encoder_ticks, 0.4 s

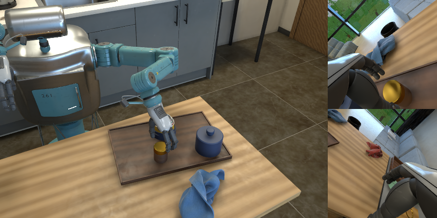R joints 151 36 -79 118 99 -100 83, 459 -111 249, 0 0 -100, 100 0 0, 96, tips 15 -12 123, 21 106 124, 4 106 125. L joints 122 55 -87 95 65 -85 63, 661 341 99, 0 0 -100, -91 -41 0, 71, tips 15 -3 124, 21 -90 126, 4 -90 125. Torso joints 98. Base. Camera 1355 116 823, -74 25 -62, 31 95 1
3769,2458,1144,3394,3174,913,2996,96,15,-12,123,21,106,124,4,106,125,3439,2673,1056,3132,2786,1079,2767,71,15,-3,124,21,-90,126,4,-90,125,98,0,0,2048

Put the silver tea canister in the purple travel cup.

3770,2458,1145,3394,3174,913,2996,96,15,-12,123,21,106,124,4,106,125,3439,2680,1029,3144,2782,1102,2783,61,15,-9,124,21,-86,126,4,-85,125,97,0,0,2048
